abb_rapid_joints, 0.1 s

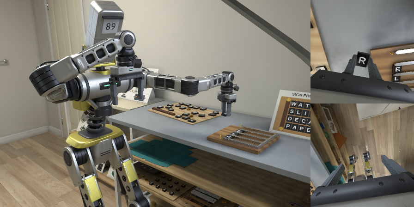R joints 108 33 -73 101 -69 112 -106, 386 -120 307, 0 0 -100, 0 -100 0, 110. L joints 84 13 87 73 -83 -92 -19, 373 595 84, -1 1 -100, 92 -39 -1, 33. Torso joints 400. Base. Camera 1125 -717 519, -69 68 -24, 71 70 -4
T_ROB_R: MoveAbsJ [108.1,33.0,-73.4,100.6,-68.7,112.2,-105.9], vmax, fine, tool0;
T_ROB_R: g_MoveTo 110.0;
T_ROB_L: MoveAbsJ [83.6,12.9,86.8,73.3,-83.1,-92.2,-18.6], vmax, fine, tool0;
T_ROB_L: g_MoveTo 32.9;
Set_torso [399.8];
Set_base [0.0,0.0,0.0];

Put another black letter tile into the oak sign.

T_ROB_L: MoveAbsJ [83.7,10.1,86.9,66.0,-82.6,-91.2,5.6], vmax, fine, tool0;
T_ROB_L: g_MoveTo 23.0;
Set_base [0.1,-0.1,0.0];
